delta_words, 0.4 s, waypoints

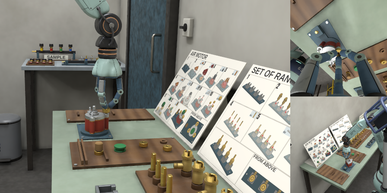R -114 269 1089, 0 100 0, 69 0 -72, 9, tips 0 -12 146, 11 6 147, -11 6 147. Base. Camera 364, 1 22 98, 100 -4 0

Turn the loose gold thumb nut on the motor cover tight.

R right 0 ccw 52 close 1t500501501i500500500m500500500 B500500500
